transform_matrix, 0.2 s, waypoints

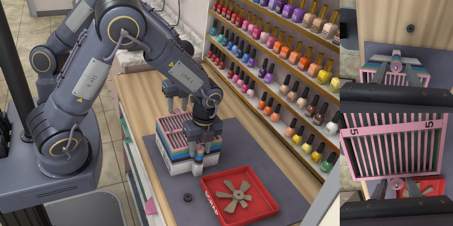R 464 -246 118, 1 1 -100, 100 0 1, 43. L 466 -39 138, -1 1 -100, 100 1 -1, 43. Base. Camera 141 -803 755, 29 74 -61, 94 -34 3
right matrix: 0.003 1.000 0.008 0.464 1.000 -0.003 0.006 -0.246 0.006 0.008 -1.000 0.118; gripper: 0.043
left matrix: -0.013 1.000 -0.007 0.466 1.000 0.013 0.005 -0.039 0.005 -0.007 -1.000 0.138; gripper: 0.043
base: 0.000 0.000 0.000

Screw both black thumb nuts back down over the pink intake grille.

right matrix: -0.028 1.000 0.008 0.462 1.000 0.028 0.007 -0.248 0.007 0.008 -1.000 0.152
left matrix: -0.241 0.971 -0.010 0.471 0.971 0.241 0.004 -0.028 0.006 -0.008 -1.000 0.169
